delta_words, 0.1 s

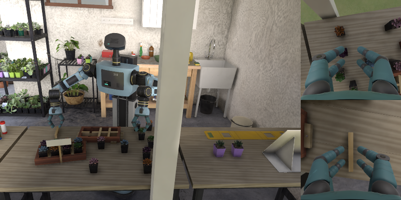R -616 821 1407, 7 95 -31, -97 0 -23, 29, tips 19 -23 131, 19 23 131, -19 23 131, -19 -23 131. L -22 676 1158, -4 93 -37, -100 -1 10, 29, tips 19 22 131, 19 -22 131, -19 -23 131, -19 23 131. Base. Camera 886, 2 39 92, 100 -5 0

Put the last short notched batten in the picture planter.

R right 1 down 17 close 2t500502500i500497500m500497500r500503500 L right 0t500500500i500500500m500501500r500500500 B500500500
